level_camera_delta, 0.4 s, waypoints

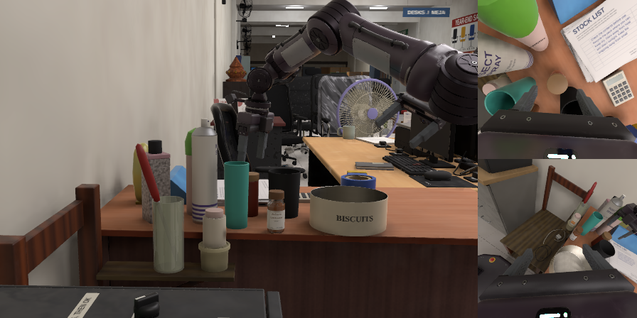R 369 118 1170, -77 60 -22, -50 -35 79, 100. L 35 207 1371, -11 99 7, 60 1 80, 78. Camera 376, 0 16 99, 100 -1 0

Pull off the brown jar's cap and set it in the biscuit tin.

R434517502476532532500 L500506501502499501500
